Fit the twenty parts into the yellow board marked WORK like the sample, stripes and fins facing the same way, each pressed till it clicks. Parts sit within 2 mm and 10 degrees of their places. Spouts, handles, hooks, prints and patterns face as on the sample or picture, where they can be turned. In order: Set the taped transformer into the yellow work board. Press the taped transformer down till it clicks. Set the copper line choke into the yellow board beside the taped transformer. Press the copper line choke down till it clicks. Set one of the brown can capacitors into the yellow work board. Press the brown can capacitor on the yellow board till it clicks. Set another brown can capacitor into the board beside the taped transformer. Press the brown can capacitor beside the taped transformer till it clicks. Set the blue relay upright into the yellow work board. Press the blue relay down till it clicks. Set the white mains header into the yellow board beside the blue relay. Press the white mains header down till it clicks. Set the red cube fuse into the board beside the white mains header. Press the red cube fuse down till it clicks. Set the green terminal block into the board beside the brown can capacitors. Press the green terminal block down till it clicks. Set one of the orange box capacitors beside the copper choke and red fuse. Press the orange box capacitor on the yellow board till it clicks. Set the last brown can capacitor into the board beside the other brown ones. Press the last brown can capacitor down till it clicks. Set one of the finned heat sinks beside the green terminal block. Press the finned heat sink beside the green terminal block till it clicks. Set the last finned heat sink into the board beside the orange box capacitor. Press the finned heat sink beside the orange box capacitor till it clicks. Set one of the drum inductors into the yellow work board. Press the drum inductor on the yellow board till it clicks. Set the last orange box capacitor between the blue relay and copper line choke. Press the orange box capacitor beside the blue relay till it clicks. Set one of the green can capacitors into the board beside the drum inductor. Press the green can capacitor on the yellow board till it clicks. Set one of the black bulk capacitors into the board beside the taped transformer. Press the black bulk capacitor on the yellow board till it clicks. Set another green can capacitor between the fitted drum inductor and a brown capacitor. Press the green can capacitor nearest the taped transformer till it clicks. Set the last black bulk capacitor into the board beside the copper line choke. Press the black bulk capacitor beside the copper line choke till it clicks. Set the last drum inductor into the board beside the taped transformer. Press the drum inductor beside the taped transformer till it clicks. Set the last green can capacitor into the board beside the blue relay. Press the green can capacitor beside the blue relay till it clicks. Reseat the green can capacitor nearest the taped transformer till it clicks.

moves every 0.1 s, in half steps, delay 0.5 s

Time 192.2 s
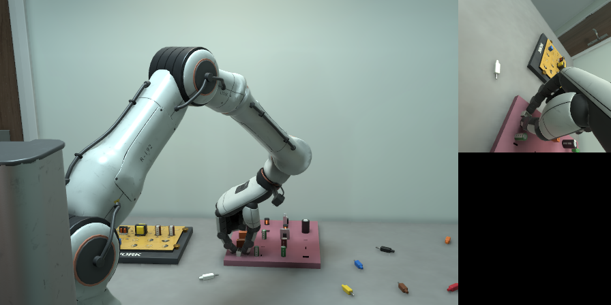C513 R506641577507596526403501522000t531552678i530583677m508557591r486553583l470554577e481525488

hold
Ri500496499
hold
R500500497
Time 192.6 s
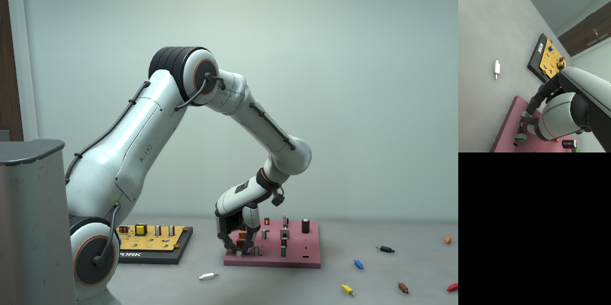C513 R506641577507596526403501523000t531551678i530581677m508557591r486553583l470554577e481525488

R500494497
R500486497
R499474498
R499472498i500498499
